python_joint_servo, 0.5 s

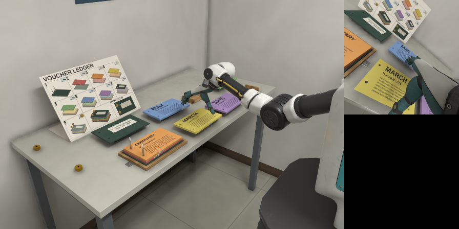R joints 51 18 57 21 -69 -11, 674 -380 88, 2 3 -100, 100 2 2, 96, tips 15 -32 110, 22 126 110, 4 127 111, -13 127 108, -30 122 87. Torso joints 333. Base. Camera -1 562 651, 59 -67 -45, -76 -65 -2
arm.servo_j([0.890, 0.308, 0.992, 0.362, -1.200, -0.193])
arm.gripper.move(0.096)
arm.move_thumb(0.015, -0.032, 0.110)
arm.move_index(0.022, 0.126, 0.110)
arm.move_middle(0.004, 0.127, 0.111)
arm.move_ring(-0.013, 0.127, 0.108)
arm.move_little(-0.030, 0.122, 0.087)
torso.move(0.333)
base.move(0.000, 0.000, 0.000)

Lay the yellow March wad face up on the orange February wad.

arm.servo_j([0.873, 0.292, 0.846, 0.375, -1.041, -0.248])
arm.move_thumb(0.015, -0.033, 0.109)
